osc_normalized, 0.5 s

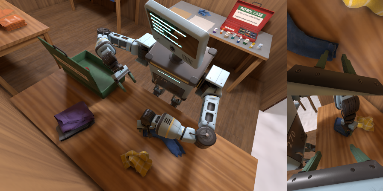R 326 -179 249, -1 77 -64, 100 -1 -3, 91. L 437 44 35, 0 1 -100, 59 -81 -1, 42. Base. Camera 785 160 941, -53 -26 -81, -57 81 11

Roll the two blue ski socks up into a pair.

[0.000, 0.000, 0.000, 0.000, 0.000, 0.000, -0.66, 0.000, -0.001, 0.170, 0.000, 0.000, 0.000, 0.24, 0.000, 0.000, 0.000]
